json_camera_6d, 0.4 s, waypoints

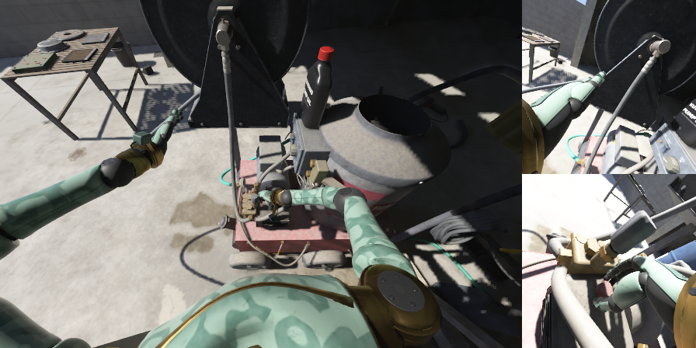R 19 135 781, 0 58 81, -69 -59 42, 34, tips 13 16 105, 18 63 105, 4 63 105. L -176 -112 469, 82 -18 54, 49 71 -50, 24, tips 47 -87 62, 22 -120 81, 3 -129 86. Head -14 54. Camera 1251, 0 -58 -82
{"right": {"position": [0.019, 0.135, 0.781], "rotation": [-0.720, 0.565, -0.403, -0.694, -0.586, 0.418], "gripper": 0.034, "thumb": [0.013, 0.016, 0.105], "index": [0.018, 0.063, 0.105], "middle": [0.004, 0.063, 0.105]}, "left": {"position": [-0.176, -0.112, 0.469], "rotation": [0.295, -0.680, -0.671, 0.492, 0.710, -0.504], "gripper": 0.024, "thumb": [0.047, -0.087, 0.062], "index": [0.022, -0.120, 0.081], "middle": [0.003, -0.129, 0.086]}, "head": [-0.249, 0.950]}

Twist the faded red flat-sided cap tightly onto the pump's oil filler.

{"right": {"position": [0.019, 0.135, 0.781], "rotation": [-0.713, 0.571, -0.408, -0.702, -0.580, 0.413], "gripper": 0.029, "thumb": [0.013, 0.020, 0.105], "index": [0.018, 0.059, 0.105], "middle": [0.004, 0.060, 0.105]}, "left": {"position": [-0.176, -0.111, 0.469], "rotation": [0.296, -0.680, -0.670, 0.491, 0.711, -0.504], "gripper": 0.024, "thumb": [0.048, -0.087, 0.063], "index": [0.022, -0.120, 0.082], "middle": [0.004, -0.128, 0.087]}, "head": [-0.249, 0.950]}
